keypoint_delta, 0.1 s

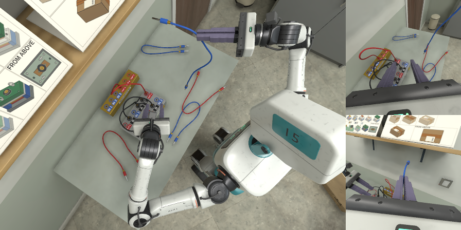R 90 539 396, -97 21 15, 15 0 99, 5. L -81 770 211, -2 70 71, 100 0 3, 50. Base. Camera 1085, 0 97 22, 100 0 0

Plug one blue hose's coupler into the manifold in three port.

R500500500501500504499500496 B500500500
